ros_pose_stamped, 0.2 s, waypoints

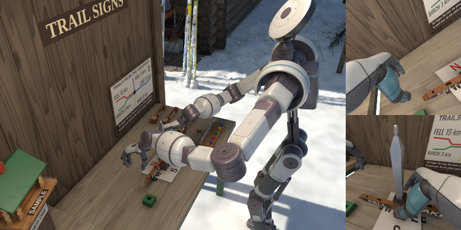R 599 288 162, 1 51 -86, 100 -1 0, 41, tips 22 15 153, 21 99 155, 9 53 89. L 636 530 201, 1 4 -100, -100 0 -1, 62, tips 22 -16 153, 29 -98 154, 6 -99 155. Base. Camera -112 1559 1347, 38 -74 -56, -90 -43 -3
right_pose: {position: {x: 0.5991, y: 0.2881, z: 0.1622}, orientation: {x: -0.687, y: -0.678, z: -0.189, w: 0.184}}
right_gripper: {position: 0.0408}
right_thumb: {thumb_x: 0.0220, thumb_y: 0.0149, thumb_z: 0.1533}
right_index: {index_x: 0.0214, index_y: 0.0988, index_z: 0.1549}
right_middle: {middle_x: 0.0085, middle_y: 0.0534, middle_z: 0.0895}
left_pose: {position: {x: 0.6361, y: 0.5296, z: 0.2014}, orientation: {x: -0.709, y: 0.705, z: 0.012, w: 0.017}}
left_gripper: {position: 0.0620}
left_thumb: {thumb_x: 0.0216, thumb_y: -0.0163, thumb_z: 0.1530}
left_index: {index_x: 0.0294, index_y: -0.0984, index_z: 0.1543}
left_middle: {middle_x: 0.0058, middle_y: -0.0990, middle_z: 0.1546}
base: {forward: 0.0000, left: 0.0000, turn_left: 0.000}

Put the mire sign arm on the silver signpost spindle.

right_pose: {position: {x: 0.5995, y: 0.2738, z: 0.1732}, orientation: {x: -0.687, y: -0.678, z: -0.189, w: 0.184}}
right_gripper: {position: 0.0405}
right_thumb: {thumb_x: 0.0212, thumb_y: 0.0160, thumb_z: 0.1533}
right_index: {index_x: 0.0213, index_y: 0.0994, index_z: 0.1549}
right_middle: {middle_x: 0.0085, middle_y: 0.0537, middle_z: 0.0914}
left_pose: {position: {x: 0.6486, y: 0.4783, z: 0.2216}, orientation: {x: -0.708, y: 0.705, z: 0.024, w: 0.028}}
left_gripper: {position: 0.0624}
left_thumb: {thumb_x: 0.0215, thumb_y: -0.0166, thumb_z: 0.1530}
left_index: {index_x: 0.0293, index_y: -0.0984, index_z: 0.1543}
left_middle: {middle_x: 0.0058, middle_y: -0.0985, middle_z: 0.1546}
base: {forward: 0.0000, left: 0.0002, turn_left: 0.000}
